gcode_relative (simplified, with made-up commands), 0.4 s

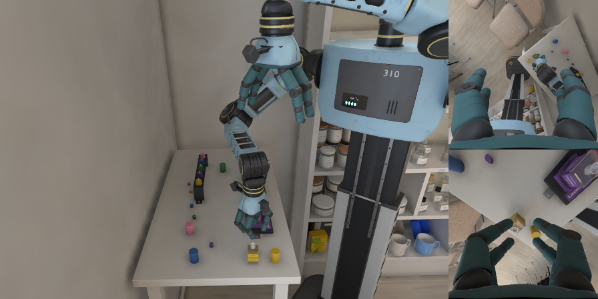R 384 -195 116, -1 0 -100, -99 16 1, 31, tips 18 -23 131, 19 24 131, -19 24 131, -19 -24 131. L 467 -90 542, 0 0 -100, 0 -100 0, 112, tips 19 66 131, 19 -66 131, -19 -66 131, -19 66 131. Base. Camera 952 201 741, -67 -59 -46, -64 77 -4

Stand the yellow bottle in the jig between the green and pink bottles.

T1 G91 G1 X7.5 Y5.7 Z-12.3 A0.0 B0.0 C0.0 S30.5
T2 G91 G1 X-0.3 Y-0.2 Z0.1
